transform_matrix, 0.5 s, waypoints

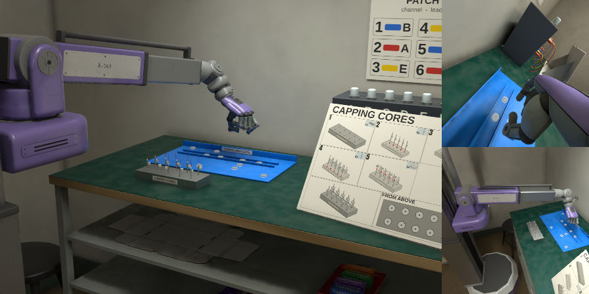R 782 -113 899, 0 0 -100, 13 -99 0, 11, tips 17 27 104, 18 69 105, 6 36 86, -8 32 78, -18 32 70. Base. Camera -720 -1119 1341, 78 57 -26, 59 -81 0
matrix: 0.991 0.132 0.002 0.782 0.132 -0.991 0.003 -0.113 0.003 -0.003 -1.000 0.899; gripper: 0.011; thumb: 0.017 0.027 0.104; index: 0.018 0.069 0.105; middle: 0.006 0.036 0.086; ring: -0.008 0.032 0.078; little: -0.018 0.032 0.070
base: 0.000 0.000 0.000

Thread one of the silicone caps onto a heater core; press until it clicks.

matrix: 0.991 0.132 0.003 0.783 0.132 -0.991 0.004 -0.114 0.003 -0.004 -1.000 0.812; gripper: 0.010; thumb: 0.017 0.027 0.103; index: 0.017 0.069 0.105; middle: 0.006 0.037 0.087; ring: -0.008 0.031 0.078
